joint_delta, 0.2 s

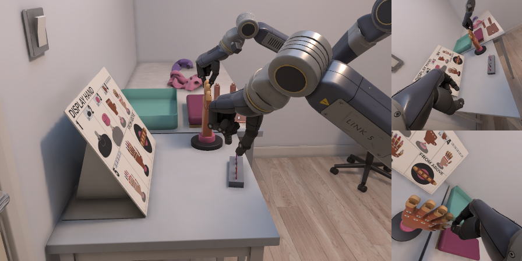R joints 34 51 -51 87 25 -79 8, 615 -210 188, 10 -17 -98, 97 24 6, 0, tips 15 39 124, 17 50 125, 6 45 63, -10 43 56, -22 42 51. L joints 94 46 -65 114 83 -85 -35, 398 301 222, 15 -13 -98, -74 64 -20, 11, tips 15 -28 124, 15 -66 126, 6 -44 74, -10 -40 66, -21 -39 59. Torso joints 599. Base. Camera 273 883 494, 30 -87 -38, -94 -33 0

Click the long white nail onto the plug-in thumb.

R500495498497497506499500t503513495i501495498m500500500r500499500l501499500 L500500500500500500500499t500500500i500500500m500500499l500500500 B500500500
